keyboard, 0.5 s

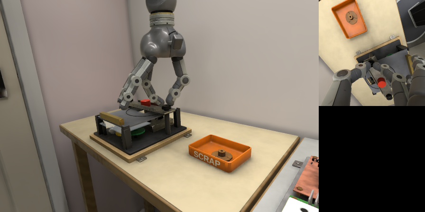R 7 106 489, -2 100 2, -97 -2 -25, 4, tips 0 -15 175, 30 111 168, 0 12 177, -30 112 167. Camera 1028, -2 25 97, 100 7 0

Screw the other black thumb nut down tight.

> d2 s3 i1 q56 l1 z10 thumb 0 -1 0 index 0 10 -8 middle 0 1 1 ring 0 5 -4
